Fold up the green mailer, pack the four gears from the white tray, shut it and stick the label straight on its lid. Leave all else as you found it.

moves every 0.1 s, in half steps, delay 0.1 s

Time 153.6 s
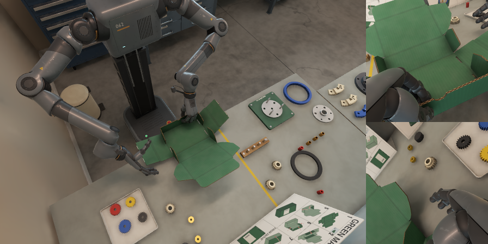C562 R472726325586524545518568429096t517470613i531623613m506623614r480624610e361660370 L506744386463593494448485584000t517454621i525441624m506439623r486438621e550684491

B546500501
B550500501
Lt504471483i498519492m500507497 B545500501
R498498501 B533500500
B517500500
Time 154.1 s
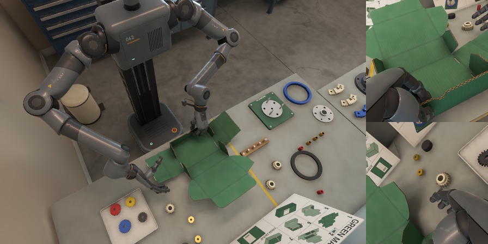C562 R487727304586524546518569430096t517470613i531623613m506623614r480624610e373660352 L520744365463593494448484584000t518454621i525441624m506440623r486439620e563684473

hold
hold
hold
hold
hold
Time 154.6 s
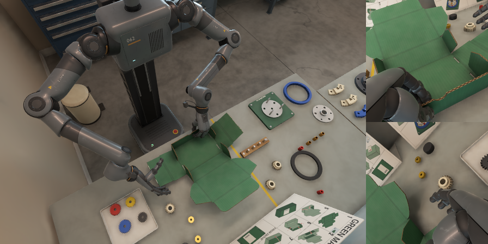C562 R487726303586524545518568429096t517470613i531623613m506623614r480624610e376660348 L521744364463593494448485584000t517454621i525441624m506439623r486439620e565684470

hold
L500508504
hold
hold
R531510492513496501500 L502500499500500500500
